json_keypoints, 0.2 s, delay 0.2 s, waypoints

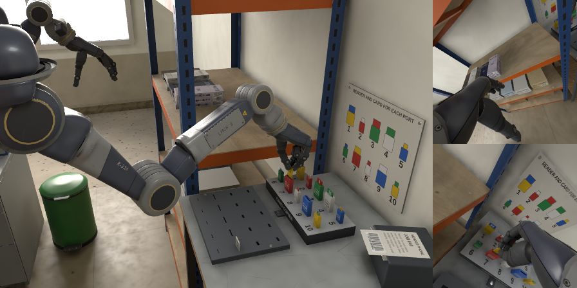R 673 -162 97, 2 -1 -100, 98 -22 3, 0, tips 16 40 124, 24 52 125, 6 52 125, -10 42 56, -22 42 51. L 327 355 259, 0 0 -100, -100 0 0, 96, tips 15 12 123, 21 -106 124, 4 -106 125, -13 -107 122, -28 -104 102. Base. Camera 66 -790 583, 46 77 -44, 85 -52 -2
{"right": {"points": [669.5, -161.1, 217.1, 662.8, -159.7, 96.9, 682.3, -164.0, 97.4], "thumb": [15.5, 39.8, 123.8], "index": [23.7, 52.2, 125.0], "middle": [6.0, 52.0, 125.1], "ring": [-10.2, 42.5, 56.0], "little": [-21.9, 41.6, 51.0]}, "left": {"points": [327.0, 354.9, 379.2, 268.7, 354.6, 259.3, 384.7, 354.6, 259.1], "thumb": [15.1, 12.0, 123.1], "index": [21.1, -105.7, 124.2], "middle": [4.0, -106.2, 125.3], "ring": [-12.5, -106.9, 121.5], "little": [-28.1, -104.4, 102.2]}, "base": [0.0, 0.0, 0.000]}

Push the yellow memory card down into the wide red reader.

{"right": {"points": [669.0, -161.0, 211.9, 662.4, -159.7, 91.7, 681.9, -164.2, 92.2], "thumb": [16.5, 52.5, 119.0], "index": [21.6, 46.7, 123.2], "middle": [5.5, 45.7, 122.0], "ring": [-10.6, 42.0, 56.4], "little": [-21.0, 40.3, 52.2]}, "left": {"points": [326.4, 354.7, 379.4, 268.3, 354.6, 259.4, 384.3, 354.6, 259.3]}, "base": [-0.2, -0.3, 0.000]}
